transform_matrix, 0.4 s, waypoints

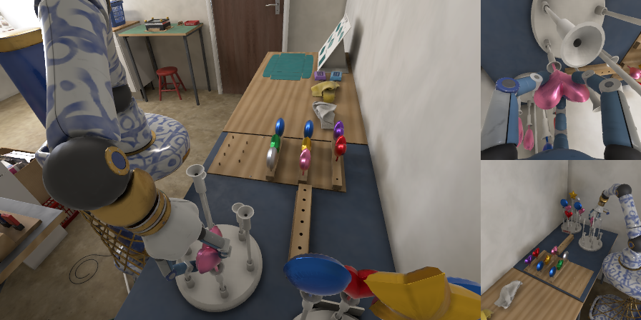R 461 -339 209, 25 25 -94, 45 83 34, 42, tips 0 -29 146, 24 14 146, -26 15 147. Base. Camera 601 -533 600, -23 73 -64, 97 24 -7
matrix: -0.856 0.454 0.247 0.461 0.509 0.825 0.245 -0.339 -0.092 0.336 -0.937 0.209; gripper: 0.042; thumb: 0.000 -0.029 0.146; index: 0.024 0.014 0.146; middle: -0.026 0.015 0.147
base: 0.000 0.000 0.000

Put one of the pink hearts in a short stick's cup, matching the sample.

gripper: 0.060; thumb: 0.000 -0.038 0.146; index: 0.033 0.019 0.147; middle: -0.033 0.019 0.146
